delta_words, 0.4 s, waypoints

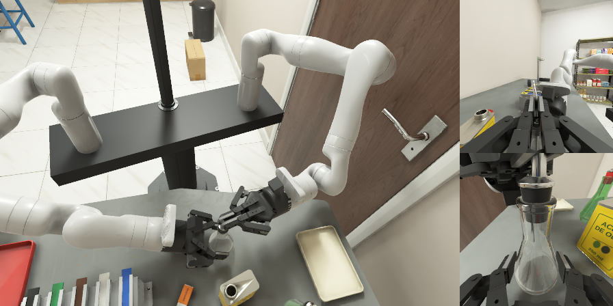R 18 646 224, 92 39 6, 6 0 -100, 62. L 35 531 231, -87 -14 -48, -48 0 88, 6. Camera 680, 5 78 62, 100 -7 0

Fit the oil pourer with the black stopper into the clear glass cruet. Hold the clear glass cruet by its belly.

R right 0 tipaway 0 close 10 L right 2 down 20 away 1 tipaway 2 tipright 1 close 6
